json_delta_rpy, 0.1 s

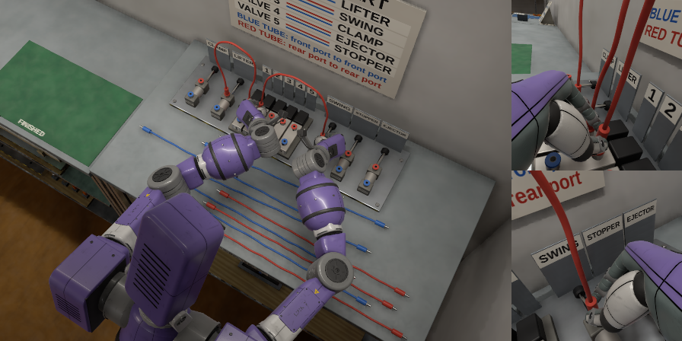R 771 -54 92, 45 52 -73, 71 -70 -6, 2, tips 13 35 125, 16 58 126, 6 45 63, -10 43 56. L 767 164 93, 69 6 -72, -5 -99 -13, 0, tips 13 -37 124, 18 -58 126, 6 -46 62, -10 -43 55. Base. Camera 16 -322 1482, 36 25 -90, 52 -86 -3

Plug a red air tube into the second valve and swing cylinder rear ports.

{"right": {"grip": 0.00}}
